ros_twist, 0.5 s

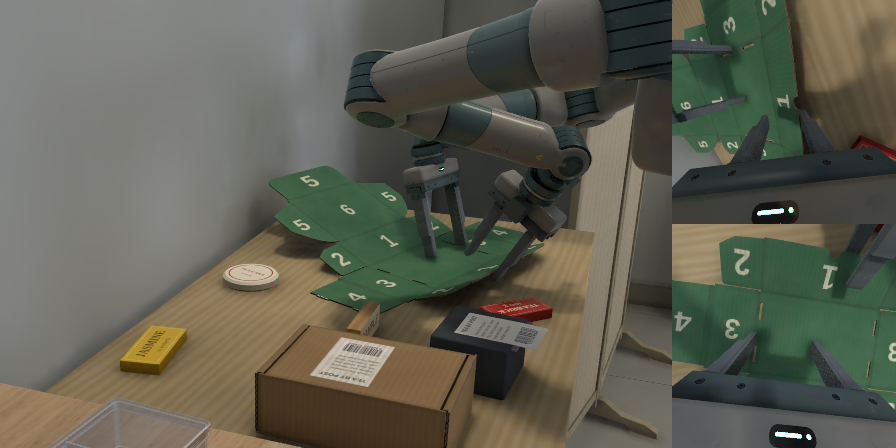R 565 -151 18, -30 -1 -95, -2 100 0, 99. L 425 -64 43, 50 1 -86, -86 -1 -50, 57. Base. Camera -303 1220 573, 61 -73 -31, -76 -65 3

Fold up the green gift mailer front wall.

right_twist: {linear: {x: 0.000, y: 0.001, z: 0.000}, angular: {x: 0.00, y: 0.00, z: 0.00}}
right_gripper: {position: 0.100}
left_twist: {linear: {x: 0.034, y: 0.007, z: 0.048}, angular: {x: 0.00, y: 0.00, z: 0.00}}
left_gripper: {position: 0.056}
cmd_vel: {linear: {x: 0.000, y: 0.000}, angular: {z: 0.000}}
